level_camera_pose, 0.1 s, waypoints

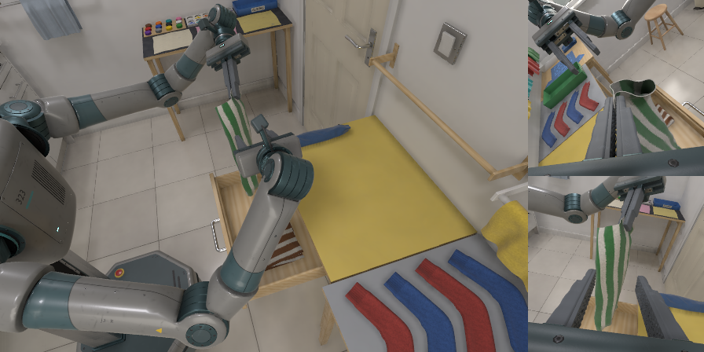R -77 490 529, -31 42 85, 94 0 35, 57. L -133 493 712, 13 45 -89, -90 42 8, 3. Base. Camera 1641, -7 77 63, 100 9 0
R481623382469542585594500535057 L467623428513545411410542508003 B500500500

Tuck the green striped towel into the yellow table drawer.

R481622382469544584594500534057 L467624428511545411412545512000
